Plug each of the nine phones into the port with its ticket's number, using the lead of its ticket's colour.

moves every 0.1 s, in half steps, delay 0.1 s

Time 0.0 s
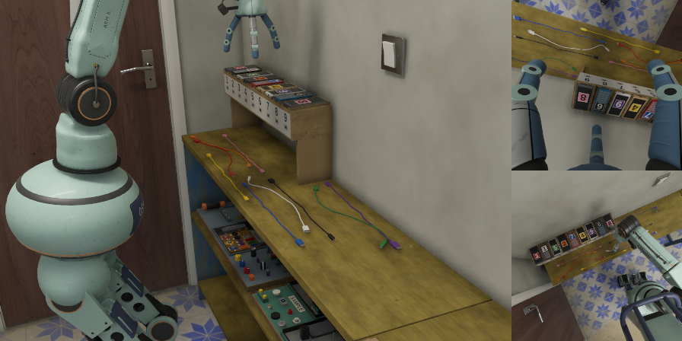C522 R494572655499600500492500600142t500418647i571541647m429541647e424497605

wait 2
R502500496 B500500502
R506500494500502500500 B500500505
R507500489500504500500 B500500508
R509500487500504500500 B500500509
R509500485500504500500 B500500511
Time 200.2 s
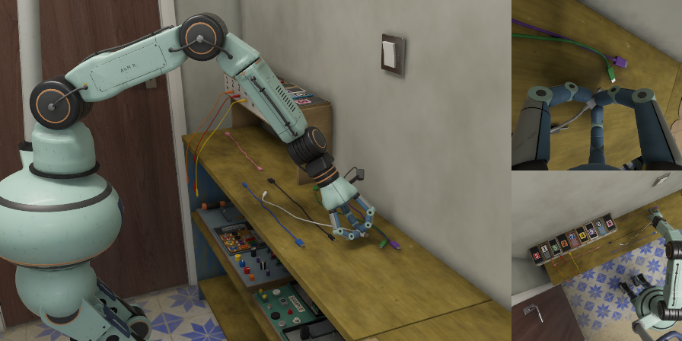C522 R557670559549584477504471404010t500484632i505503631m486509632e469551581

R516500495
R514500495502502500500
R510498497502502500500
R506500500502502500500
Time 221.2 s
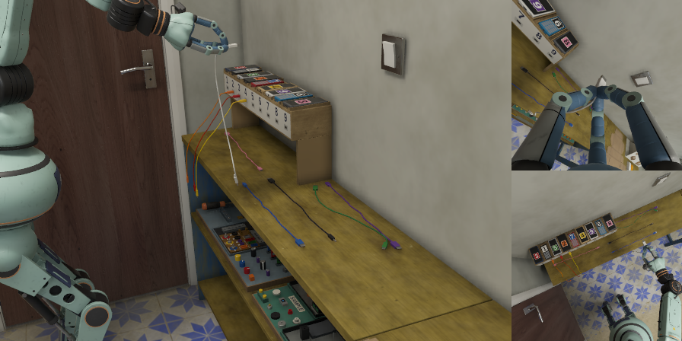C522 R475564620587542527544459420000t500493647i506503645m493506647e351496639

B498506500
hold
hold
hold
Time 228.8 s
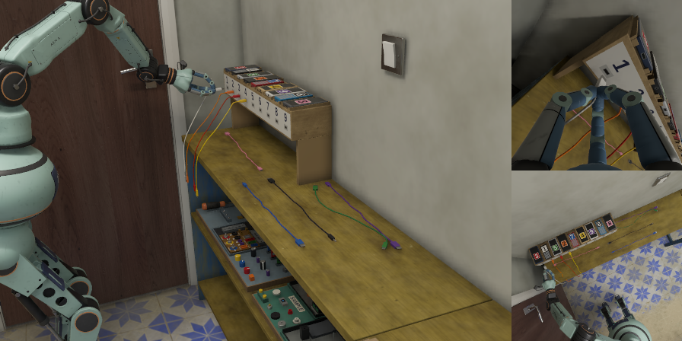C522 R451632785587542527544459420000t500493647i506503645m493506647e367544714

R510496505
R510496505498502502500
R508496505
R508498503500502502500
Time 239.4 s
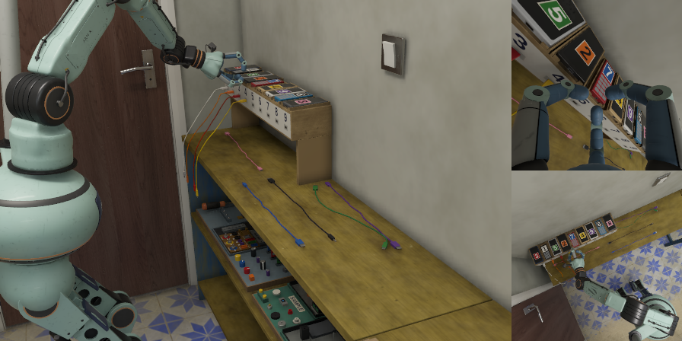C522 R484609729586544525545459420026t500479633i519511633m482510633e402523653

hold
hold
R500492498
R500486496500498500500
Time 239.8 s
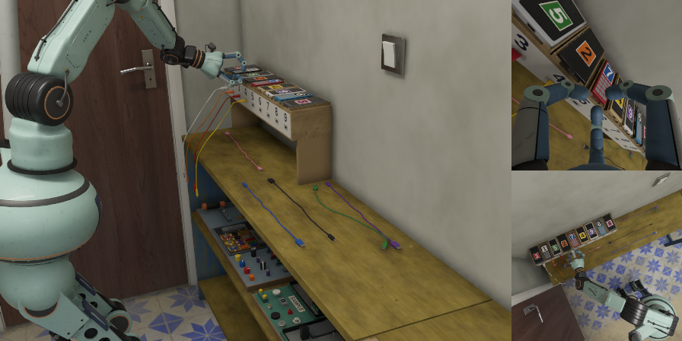C522 R483608729586544525545459420026t500479633i519511633m482510633e402523652

R503488490498494502500
R509492481496490502500
R510498471494486502500
R512508463492482505500
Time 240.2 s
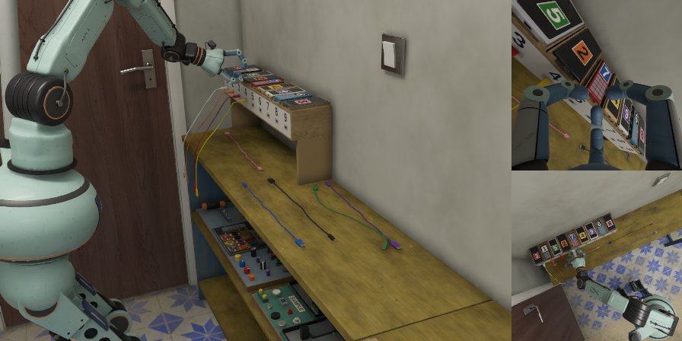C522 R484606726584546529549458424026t500479633i519511633m482510633e403519648

R513522455490476505500
R515532453490476505500
R515536453490476507500
R515534457492478507500
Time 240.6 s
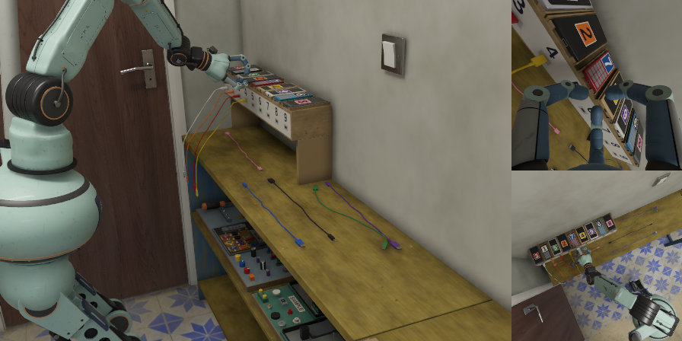C522 R487611717577551540563455436026t500479633i519511633m482510633e407516640

R513534459492480505500
R513532461492480505500
R512530465492482505500
R512526467492482505500
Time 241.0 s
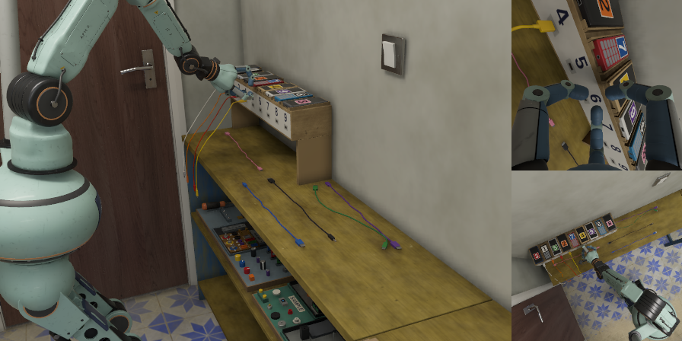C522 R490618708568556548573455449026t500479633i519511633m482510633e411516636

R510526469492482505500
R510526469494484504500
R510526471494486502500
R510524471494484502500
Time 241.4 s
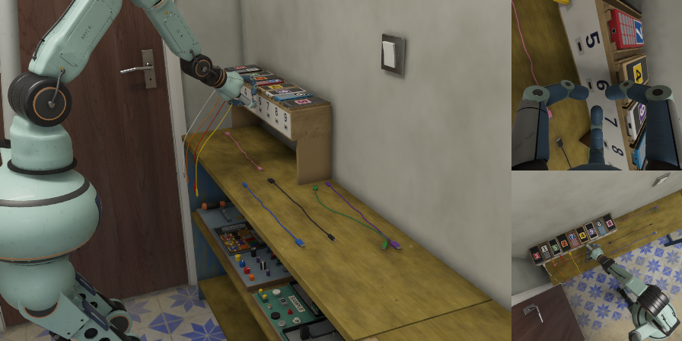C522 R491624702560560553580455460026t500479633i519511633m482510633e416517632

R510524471494484504500
R510524469494484504500
R510524471494484502500
R510524471492484503500
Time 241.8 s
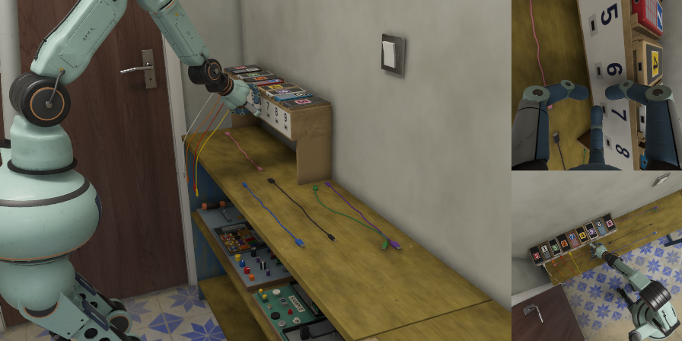C522 R493630695552564557585456472026t500479633i519511633m482510633e420519629

R510526471492484505500
R510526469494484504500
R510526467494484502500
R512528467492482503500
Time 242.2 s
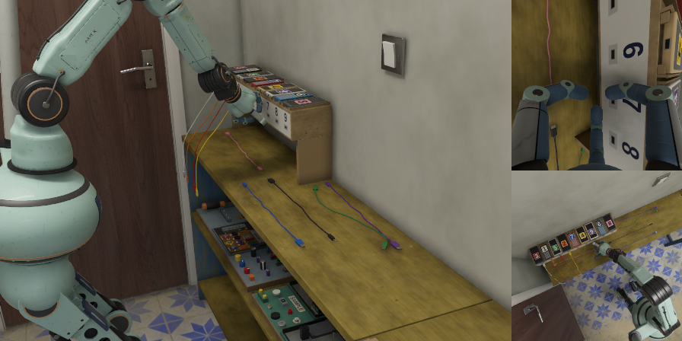C522 R495635689544568559589457484026t500479633i519511633m482510633e425521626

R512528465492480505500
R512530463492480505500
R513532461492480505500
R513534461490480505500
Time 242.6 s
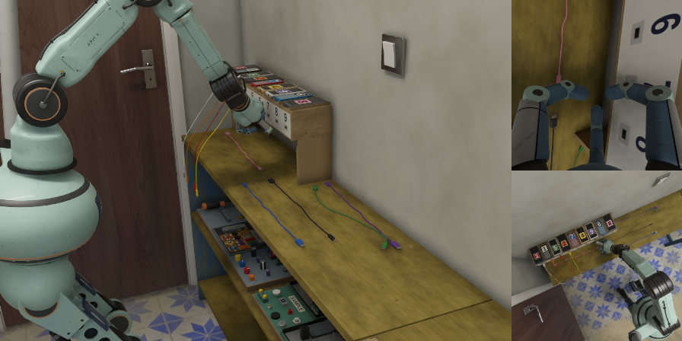C522 R498642681533572561591459500026t500479633i519511633m482510633e431526622

R515536459490478505500
R517538455490476507500
R517542449490474507500
R519544447488472507500
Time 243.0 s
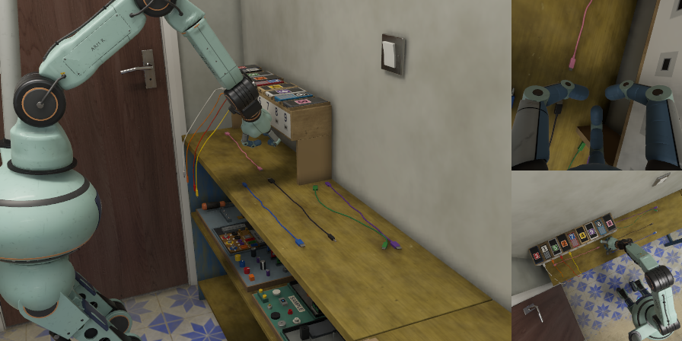C522 R501650672519577560591463518026t500479633i519511633m482510633e439533617

R519546447488470507500
R519546447488472505500
R517542451488474505500
R513532461490480505500
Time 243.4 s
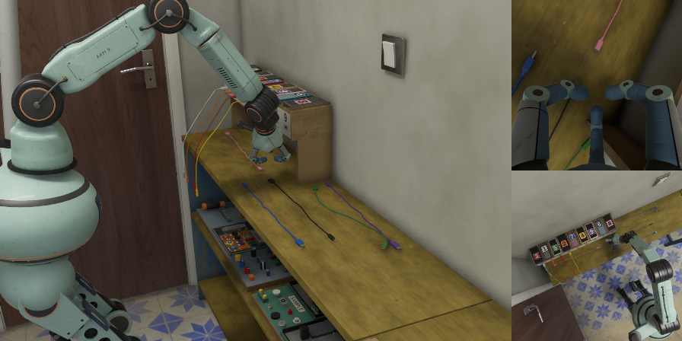C522 R504660660503583556587470539026t500479633i519511633m482510633e446543613

R508524473494486504500
R505516484496490502500
R503508492
hold
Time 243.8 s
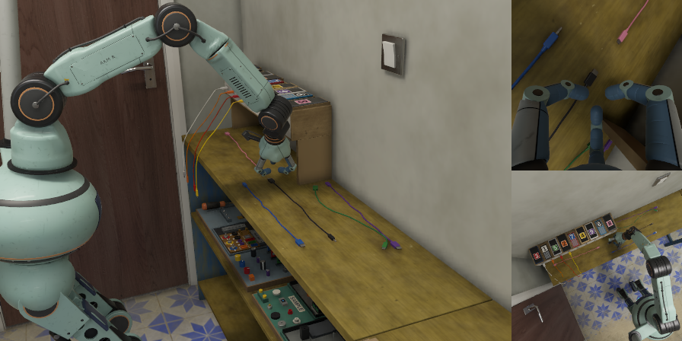C522 R506664655496585553583474549026t500479633i519511633m482510633e449548611

hold
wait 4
R500498502
hold
hold
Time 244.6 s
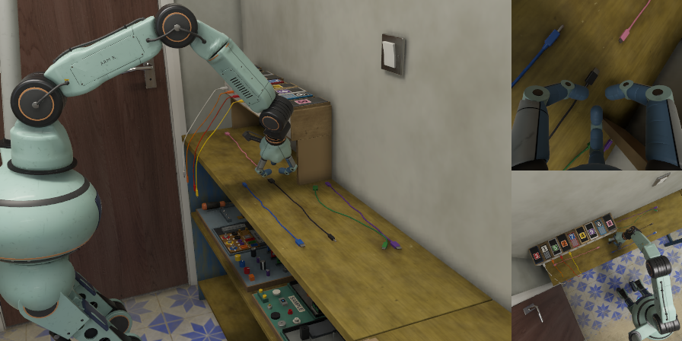C522 R506664655496585553583474549026t500479633i519511633m482510633e449548611

hold
R498504502
R496510506
R495518512500498500500
R495522518500496500500
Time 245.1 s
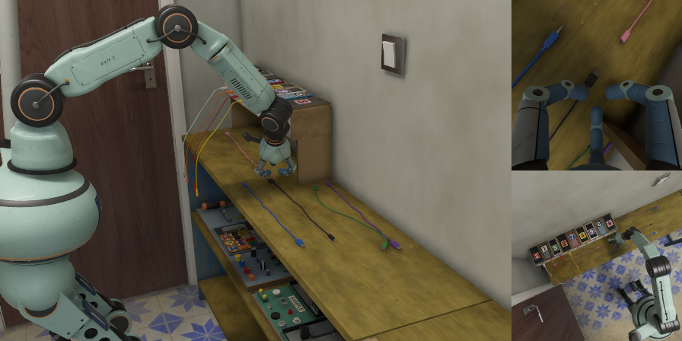C522 R505666656495585553583474550026t500479633i519511633m482510633e449549612

R495526520500496500500
R493528522
R493528520500498500500
R495524514
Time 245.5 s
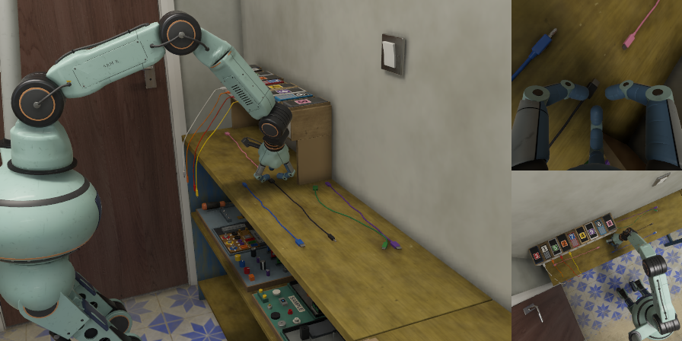C522 R504672661494585553582474552026t500479633i519511633m482510633e450554615

R497516508500498500500
R498510504
R500508500
R500506500
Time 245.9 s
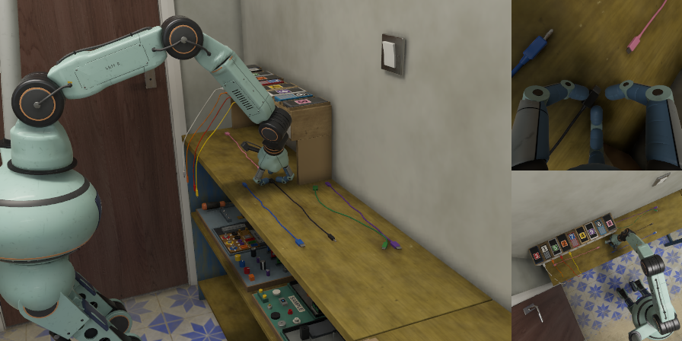C522 R503675662493585552581474552026t500480633i519511633m482510633e451556616

Rt500499500
Rt500499500
hold
Rt500499500
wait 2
Rt500504500i495497499m504498500
hold
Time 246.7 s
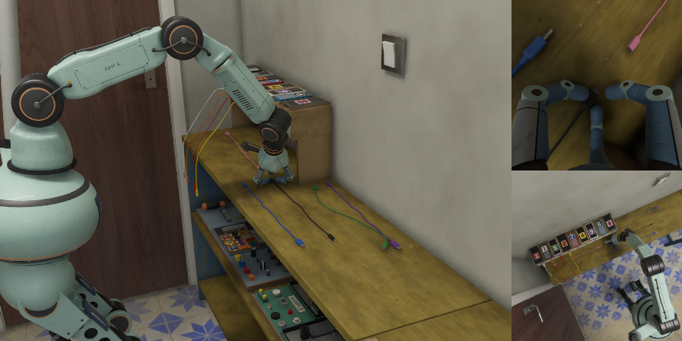C522 R503675662493585552581474552024t500480632i518510633m483510632e451556616

Rt500504501m504497500
Rt500504501i496498500m504497500
R500502500t500499500i496498500m499500500
Rm499500500
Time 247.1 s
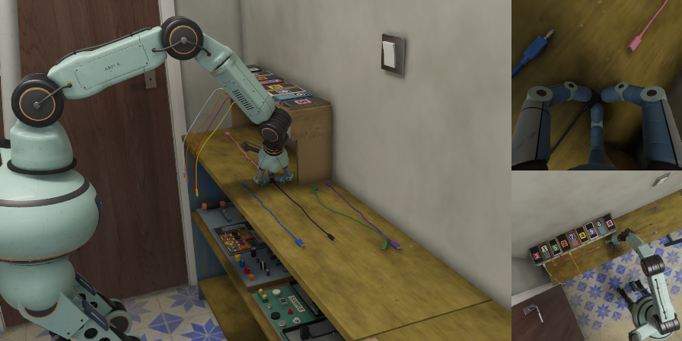C522 R503675662493585552581474552015t500483633i512507632m486509633e451556616

Ri496498500
Ri496498500
hold
R500502500i496498500
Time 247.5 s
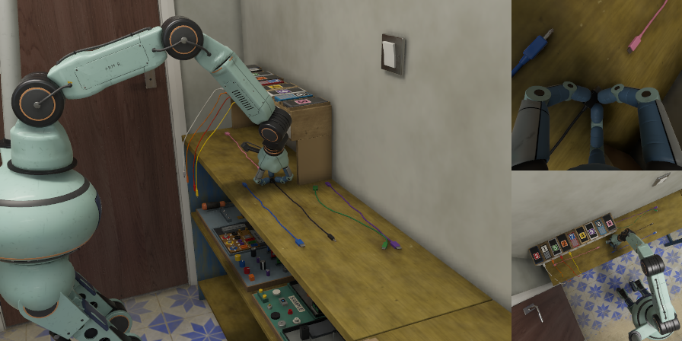C522 R503675662493585552581474552013t500482632i508505632m486509633e451556616

Ri496498501
Rt500501500i500500499m501499499
Rt500503499i498499497m504497497
Ri497498497m505497497
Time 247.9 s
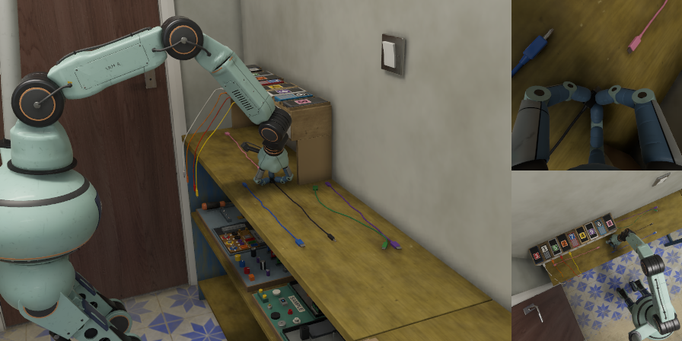C522 R503675662493585552581474552011t500483632i506504631m486508632e451556616

Rt500503499
Rt500504498
R500504500m503496498
hold
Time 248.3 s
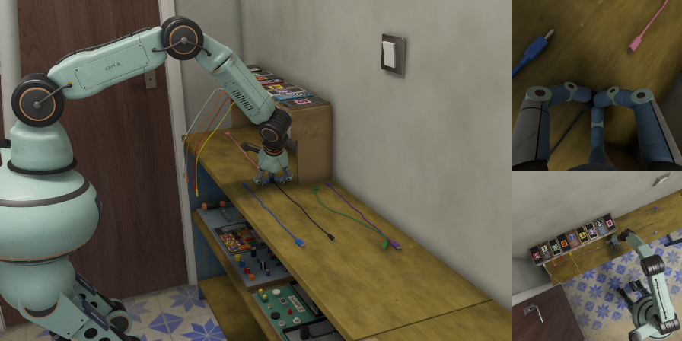C522 R503675662493585552581474552008t500484632i503502630m487509632e451556616

hold
Ri501500501
hold
hold
hold
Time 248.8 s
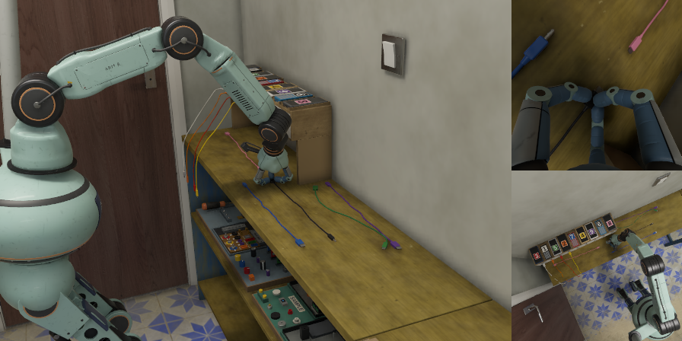C522 R503675662493585552581474552008t500484632i503502630m487509632e451556616

hold
R502498502m503494498
R500494502
R498484502502502498500m502495498
R494476502500508498500t500502499i501501500m501496498
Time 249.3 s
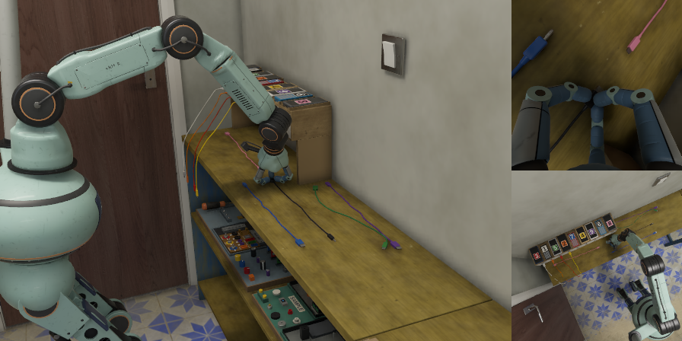C522 R503674662494585553581474552008t500484632i504502630m487508633e450554616

R488476507500516500500
R479484511500524500500m502497498
R475492516500530500500
R473496516502532500500
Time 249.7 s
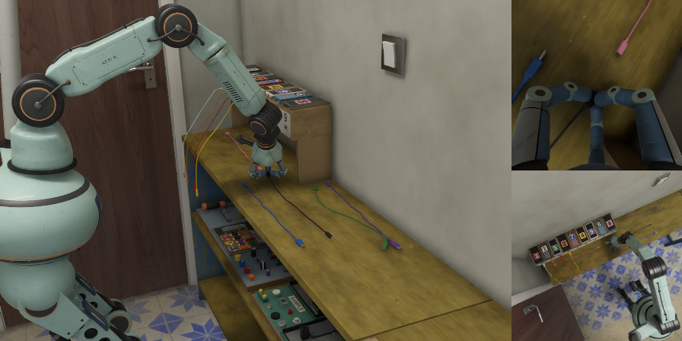C522 R499670664503585553589473537009t500483632i505503630m486508633e447546617

R471500516502534500500
R473500514500534500500
R475500514500532500500
R477500514500528502500
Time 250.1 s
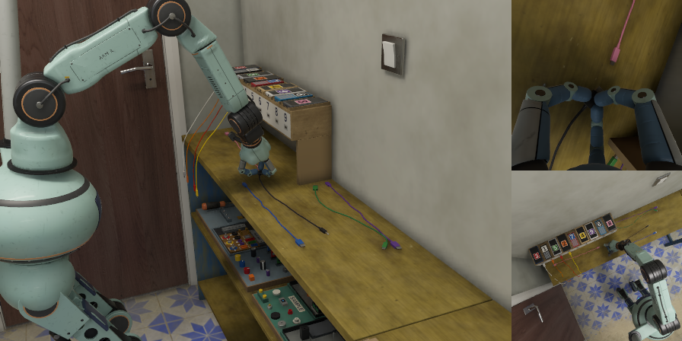C522 R494670667516585551595473514009t500483632i505503630m487508633e442541621

R479500513500524502500
R479500511500524500500
R481500511500524500500
R483500511500522500500
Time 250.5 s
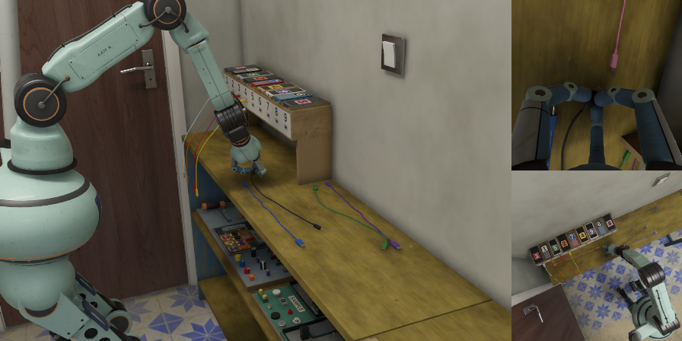C522 R490670670525585547596474496009t500483632i505503630m487508633e439538625

R485500511500520500500
R485500509500520500500
R485500509500520500500
R484500507500518500500
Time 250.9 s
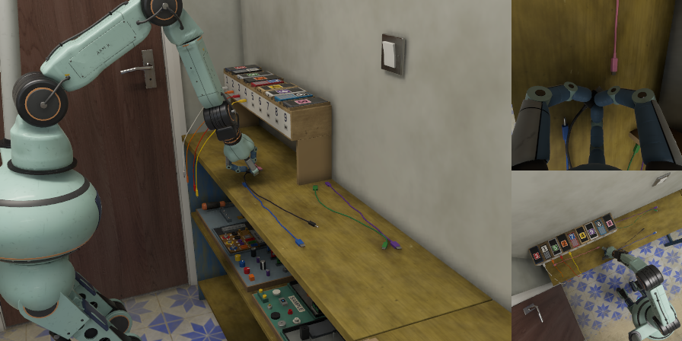C522 R486670672532585542595474482009t500483632i505503630m487508633e436536629

R487500509500518500500
R487500511500518500500
R485500509500518500500
R485500509500520500500
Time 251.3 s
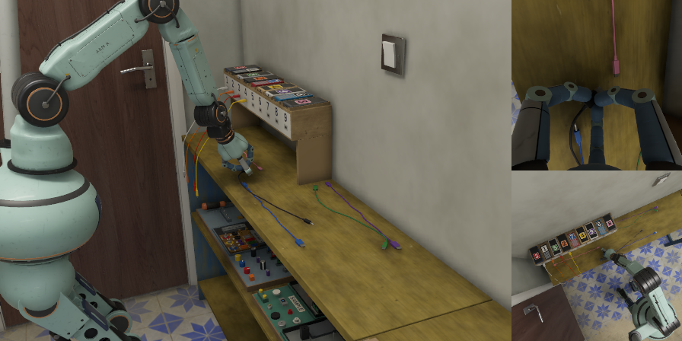C522 R483670673537585538592474470009t500483632i505503630m487508633e433535632

R487500511500520500500
R491500513500518500500
R499500514500514500500
R511500517500510500500
